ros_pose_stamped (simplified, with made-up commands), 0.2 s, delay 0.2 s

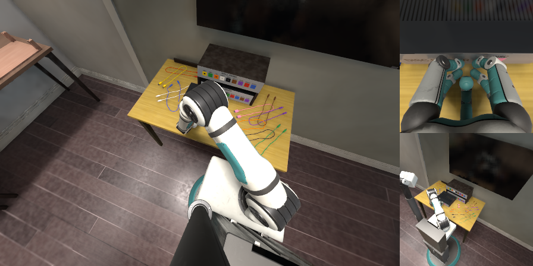R 471 429 792, 72 1 -69, -55 -59 -59, 22, tips 0 -20 147, 25 -2 147, 10 13 147, 12 -17 93, -15 -5 147. Base. Camera -3 213 1637, 39 15 -91, 37 -93 0
pose: {position: {x: 0.4706, y: 0.4294, z: 0.7922}, orientation: {x: -0.823, y: 0.412, z: -0.347, w: 0.182}}
gripper: {position: 0.0223}
thumb: {thumb_x: 0.0000, thumb_y: -0.0203, thumb_z: 0.1467}
index: {index_x: 0.0247, index_y: -0.0017, index_z: 0.1474}
middle: {middle_x: 0.0097, middle_y: 0.0134, middle_z: 0.1467}
ring: {ring_x: 0.0121, ring_y: -0.0167, ring_z: 0.0933}
little: {little_x: -0.0154, little_y: -0.0052, little_z: 0.1466}
base: {forward: 0.0000, left: 0.0000, turn_left: 0.000}

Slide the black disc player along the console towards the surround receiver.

pose: {position: {x: 0.4607, y: 0.4285, z: 0.8004}, orientation: {x: -0.823, y: 0.412, z: -0.346, w: 0.182}}
gripper: {position: 0.0271}
thumb: {thumb_x: 0.0000, thumb_y: -0.0273, thumb_z: 0.1454}
index: {index_x: 0.0189, index_y: -0.0191, index_z: 0.1465}
middle: {middle_x: 0.0100, middle_y: 0.0128, middle_z: 0.1465}
ring: {ring_x: 0.0120, ring_y: -0.0167, ring_z: 0.0936}
little: {little_x: -0.0159, little_y: -0.0048, little_z: 0.1464}
base: {forward: -0.0001, left: 0.0000, turn_left: 0.000}
